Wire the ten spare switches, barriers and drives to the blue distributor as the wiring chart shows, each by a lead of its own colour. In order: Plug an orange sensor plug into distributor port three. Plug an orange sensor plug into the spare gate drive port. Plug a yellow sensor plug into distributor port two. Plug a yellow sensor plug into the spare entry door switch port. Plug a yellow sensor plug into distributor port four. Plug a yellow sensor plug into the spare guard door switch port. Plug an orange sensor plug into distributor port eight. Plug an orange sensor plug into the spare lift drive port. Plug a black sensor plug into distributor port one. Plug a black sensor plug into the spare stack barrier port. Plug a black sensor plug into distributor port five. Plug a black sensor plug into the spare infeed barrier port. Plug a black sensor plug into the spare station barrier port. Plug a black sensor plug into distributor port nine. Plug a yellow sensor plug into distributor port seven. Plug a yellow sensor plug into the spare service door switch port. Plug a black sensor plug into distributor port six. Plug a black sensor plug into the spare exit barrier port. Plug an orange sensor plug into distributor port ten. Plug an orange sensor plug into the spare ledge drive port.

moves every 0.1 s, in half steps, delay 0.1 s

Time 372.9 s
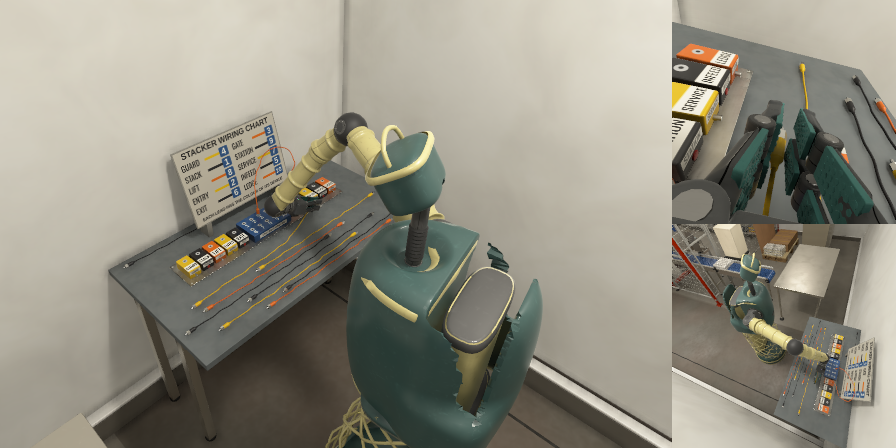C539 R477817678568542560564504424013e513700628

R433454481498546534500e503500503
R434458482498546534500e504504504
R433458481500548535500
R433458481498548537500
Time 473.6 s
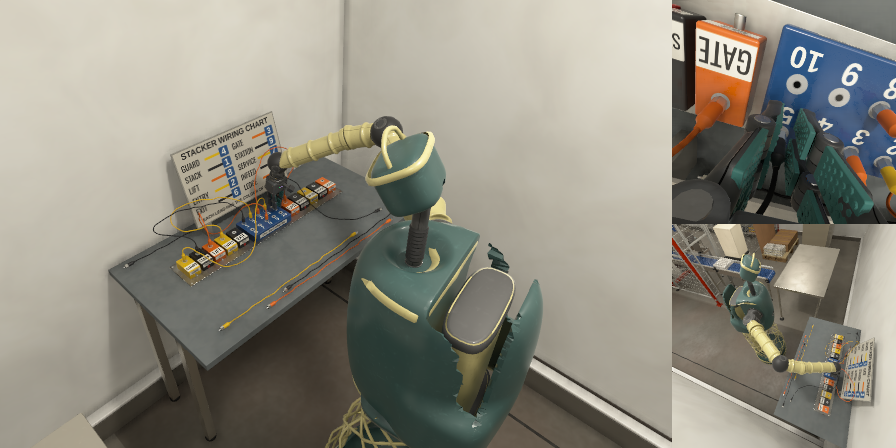C539 R434821683485598514433501426013e545712643

hold
R501516499
hold
hold
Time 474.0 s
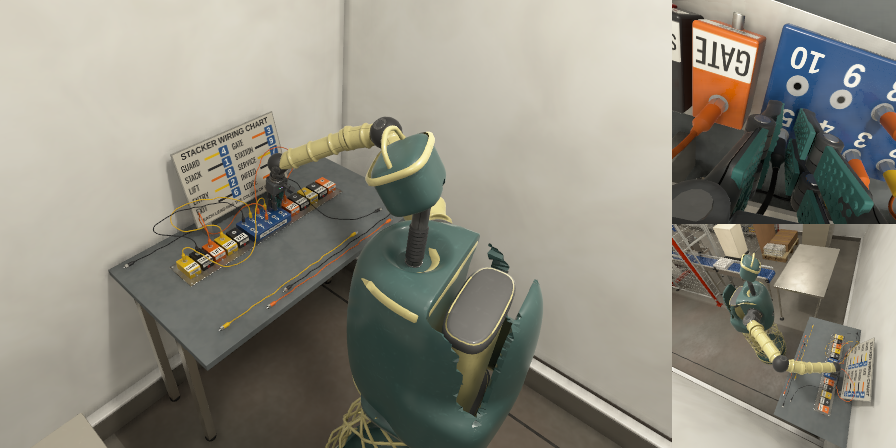C539 R433822683485598514433500426013e545712643

R500508500
R500500500497500497510e501508501
R500498500497500497507
hold
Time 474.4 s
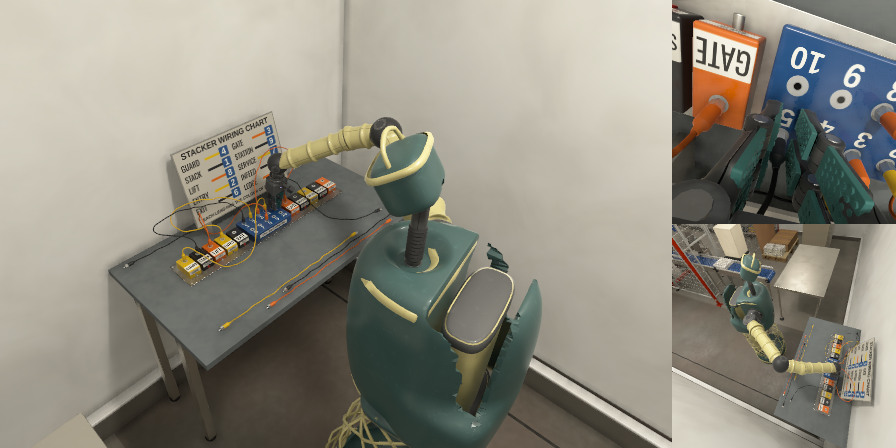C539 R433822683486598513433500426022e545713643

hold
R501494496
R501480496
R503460497
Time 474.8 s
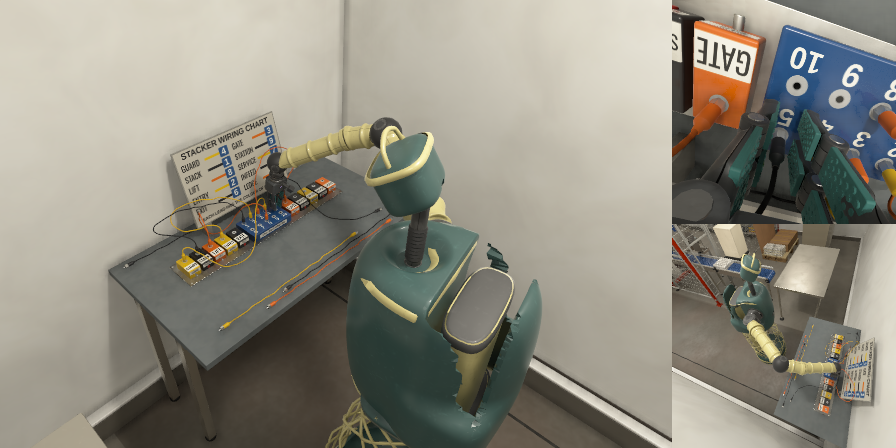C539 R434821683486598513433500426021e545713643

R507430496501500499500
R517408494503496494539e531456496
R551414499507484481500e537456496
R585432506509474467500e537454493
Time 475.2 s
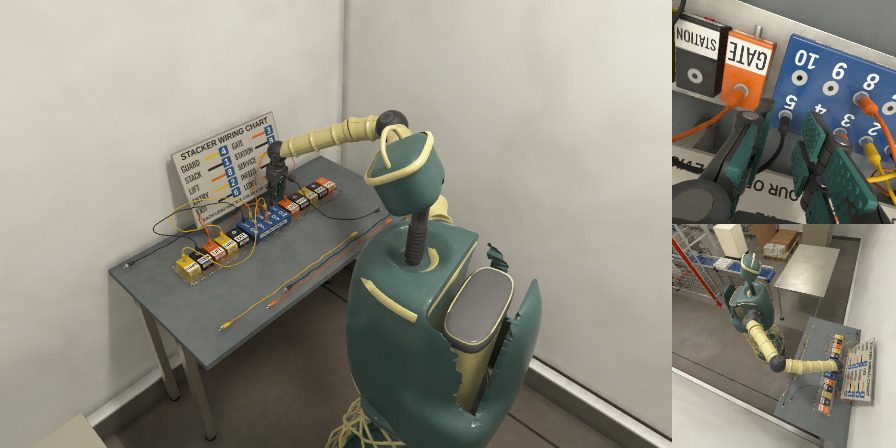C539 R437805682489598514435504424037e550706642

R605456511510468457500e534460493
R612472512511464453500e531464493
R614480514514464453500e529464492
R614478514514464453500e529466492
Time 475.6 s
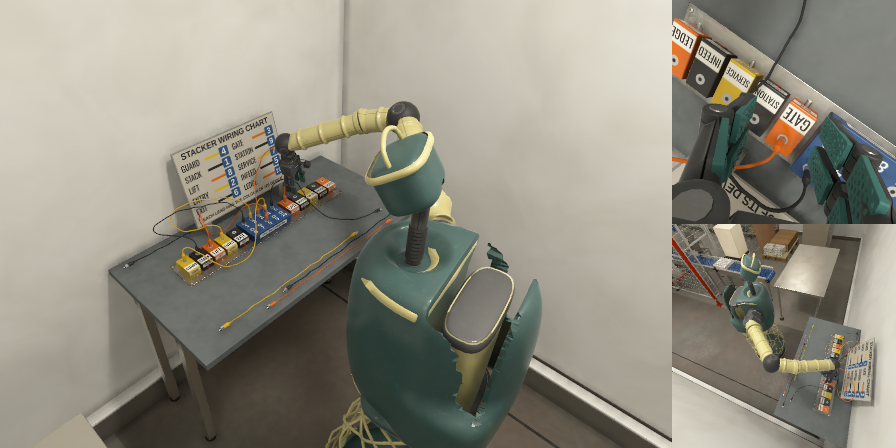C539 R460797685514596524461527412060e558697641

R615478512514464450500e531468491
R614480514514464450500e532472492
R614486514511464450500e532474492
R614492514508466450500e532476492
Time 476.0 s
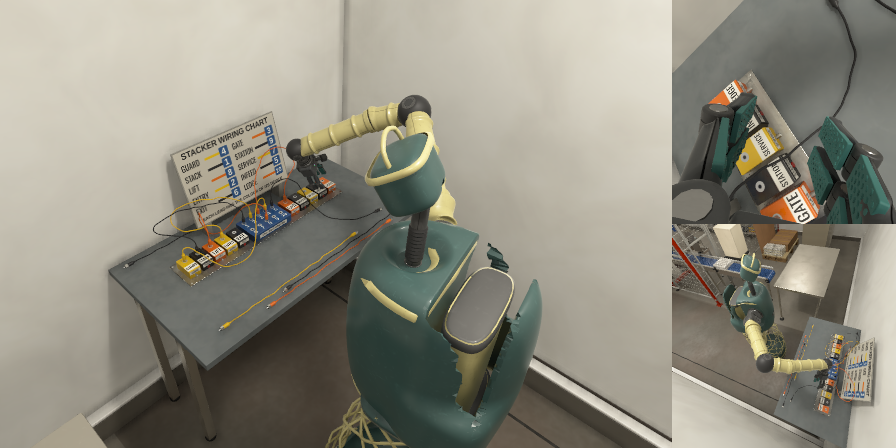C539 R485793689536584541499544410060e567690640

R616504514507466449500e531482493
R614516514504466449500e524488495
R612534512500468448500e513496498
R612548512497470445500e501504501
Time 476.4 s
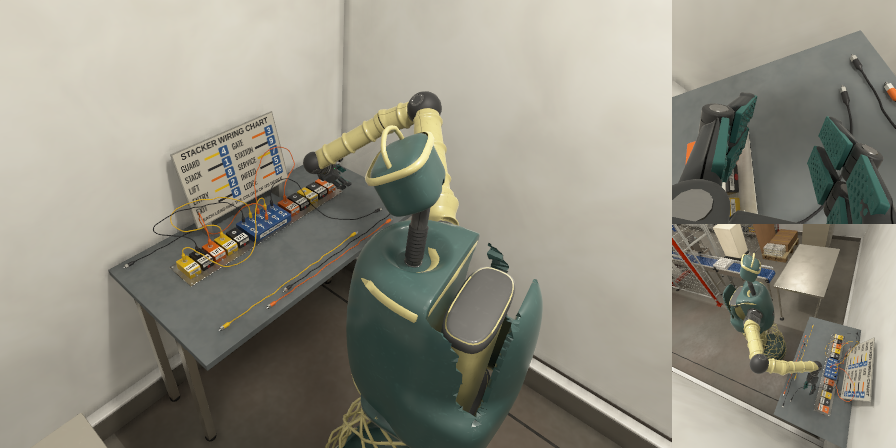C539 R510795692551566556538541417060e575686639

R609562512493472446500e487512505
R605570511491476448500e476520508
R594566509490480452500e469524509
R578558508492482459500e469524509
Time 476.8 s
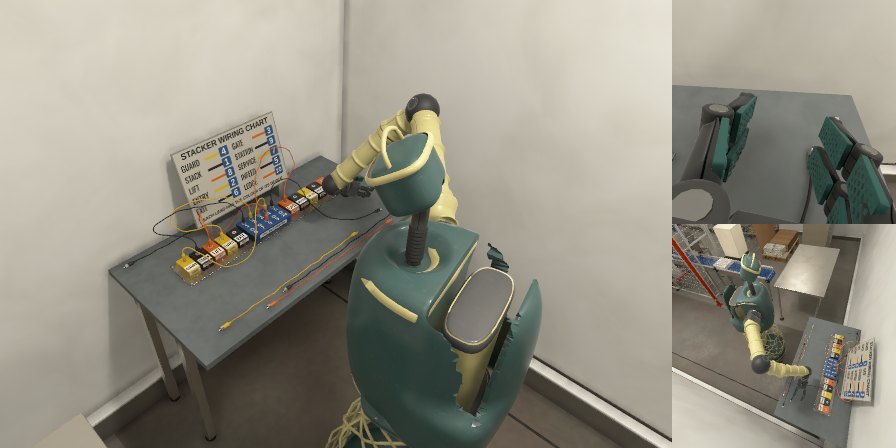C539 R534809695560547565566516427060e574689639

R557542504493486469500e476520508
R537528502497492480500
R517512500498496490500
R504502498
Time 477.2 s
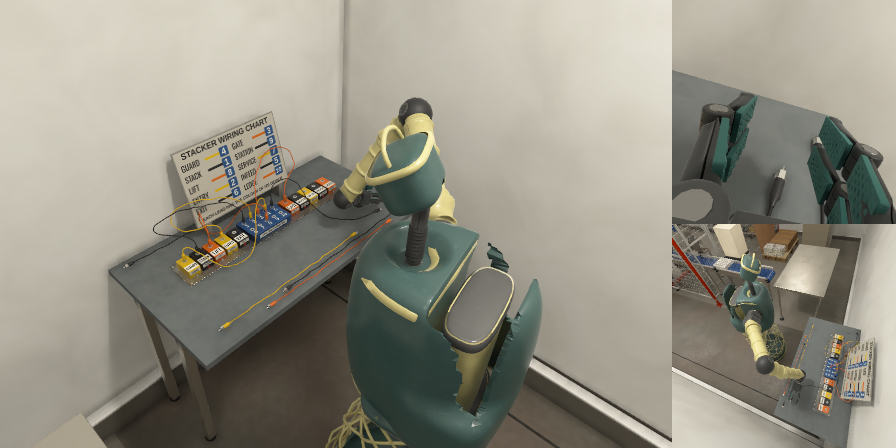C539 R545818697563537568574499432060e568693641

hold
hold
R501508496500504500462
R501518493500508500500
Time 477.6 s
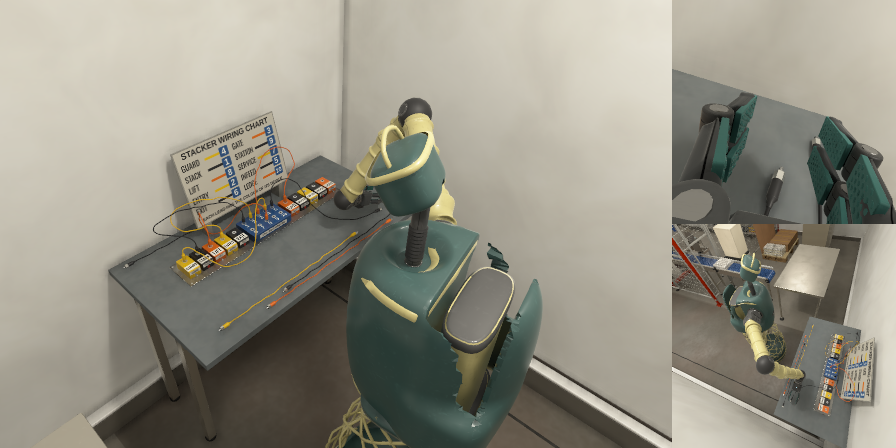C539 R545818697563537568574499432059e568693641

R503530491500512500500e489530509
R505538489500516500500
R508542486500516500500
R504538487501512501500
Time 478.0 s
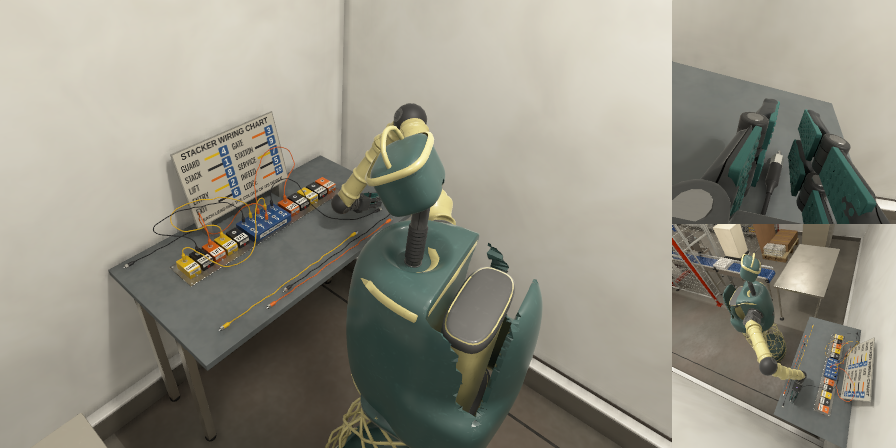C539 R546825695570537561566499425022e565699643

R503530491500508500500e489526506
R501524496e495524506
R501520499500502500500
R500516500
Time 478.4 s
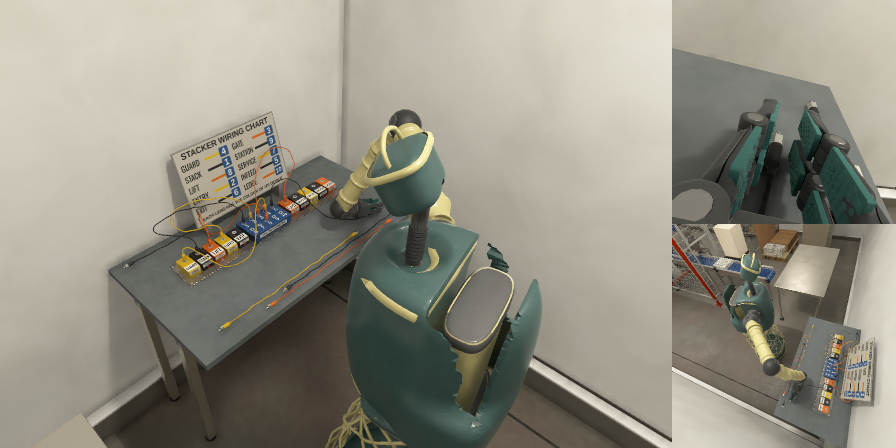C539 R547832693573536558562499422022e561705644

R499508499
hold
R500502497499500501478
hold
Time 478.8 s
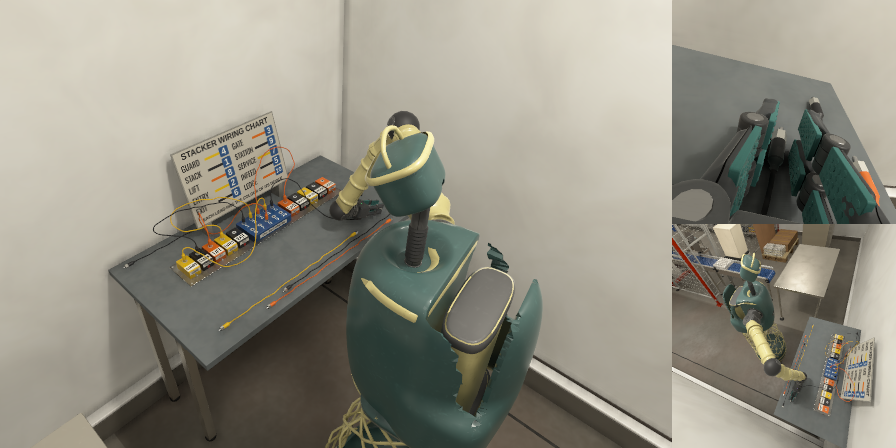C539 R547834693573536557562499421021e560707644

hold
hold
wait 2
R493486490
R483466484
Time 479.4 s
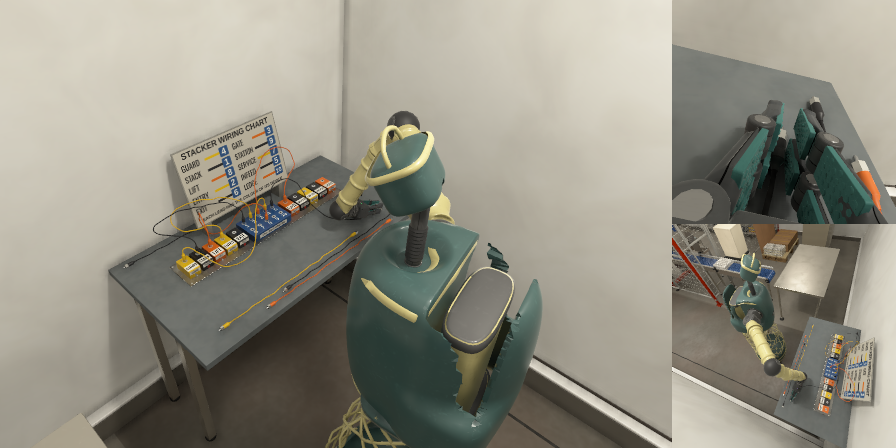C539 R547834694573536557562499421014e560707644

R468438478500502503500e512456490
R458416477502504507500e521448487
R449402493502514518500e541442486
R444394513502524532500e558448486
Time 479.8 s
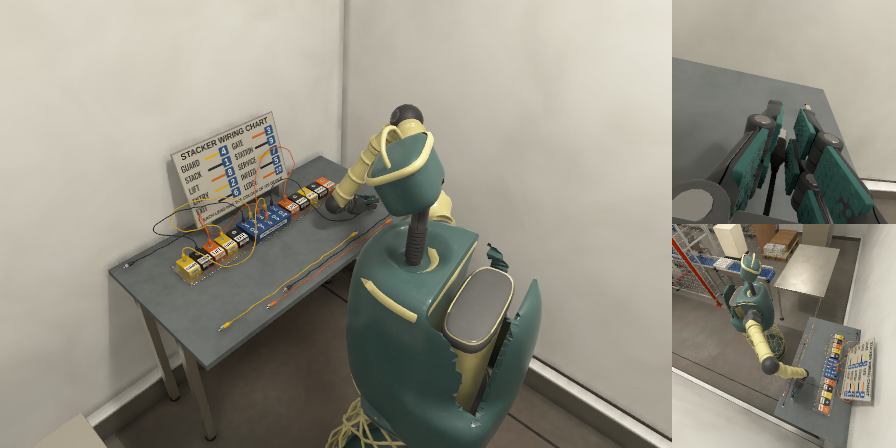C539 R542824690573538557562500421013e563698642

R441396530501530542500e570458487
R440400537503532547500e569472488
R440400540503532549500e561480491
R440400540503532549500e555486491
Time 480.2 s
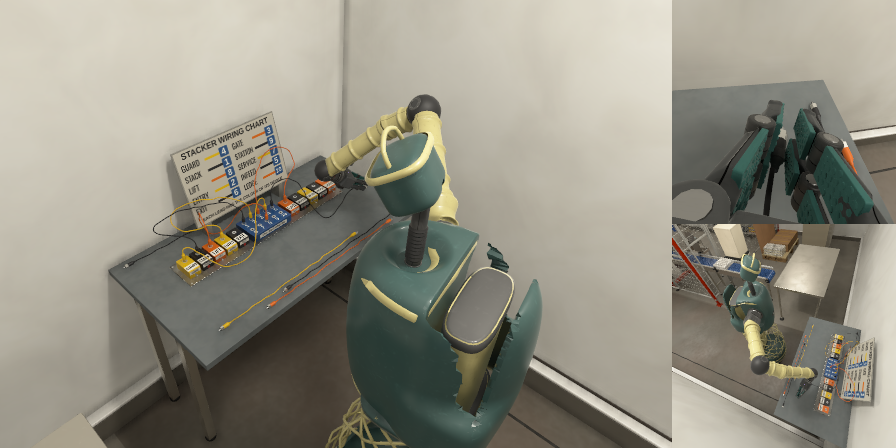C539 R527799695568560542541517410013e577689640

R440400540504532551500e544488492
R442402538506532549500e534494493
R439400539503532549500e527496495
R439400539503532549500e520496497
